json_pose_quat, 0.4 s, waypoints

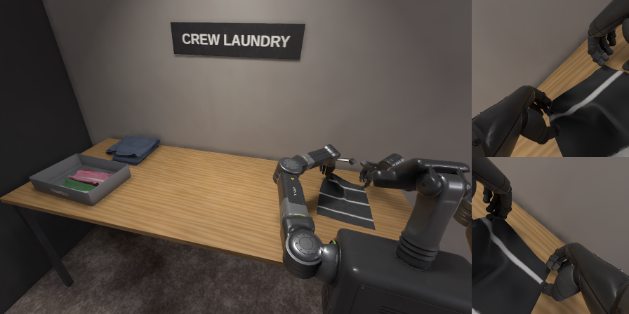R 745 -90 61, 4 4 -100, 99 14 4, 31, tips 15 24 125, 21 70 125, 4 70 125, -13 71 122, -28 73 109. L 745 90 61, 3 -4 -100, -99 16 -4, 31, tips 15 -24 125, 21 -70 126, 4 -70 126, -13 -70 122, -28 -72 109. Base. Camera -339 292 733, 83 25 -50, 30 -95 2
{"right": {"position": [0.745, -0.090, 0.061], "rotation": [0.002, 0.654, 0.756, 0.027], "gripper": 0.031, "thumb": [0.015, 0.024, 0.125], "index": [0.021, 0.070, 0.125], "middle": [0.004, 0.070, 0.125], "ring": [-0.013, 0.071, 0.122], "little": [-0.028, 0.073, 0.109]}, "left": {"position": [0.745, 0.090, 0.061], "rotation": [0.001, -0.649, 0.761, -0.026], "gripper": 0.031, "thumb": [0.015, -0.024, 0.125], "index": [0.021, -0.070, 0.126], "middle": [0.004, -0.070, 0.126], "ring": [-0.013, -0.070, 0.122], "little": [-0.028, -0.072, 0.109]}, "base": [0.000, 0.000, 0.000]}

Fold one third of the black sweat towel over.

{"right": {"position": [0.698, -0.087, 0.088], "rotation": [0.016, 0.662, 0.749, 0.028], "gripper": 0.038, "thumb": [0.015, 0.020, 0.125], "index": [0.021, 0.073, 0.125], "middle": [0.004, 0.073, 0.125], "ring": [-0.013, 0.074, 0.122], "little": [-0.028, 0.076, 0.109]}, "left": {"position": [0.698, 0.098, 0.087], "rotation": [0.014, -0.643, 0.766, -0.025], "gripper": 0.038, "thumb": [0.015, -0.020, 0.125], "index": [0.021, -0.073, 0.126], "middle": [0.004, -0.073, 0.125], "ring": [-0.013, -0.074, 0.122], "little": [-0.028, -0.076, 0.109]}}
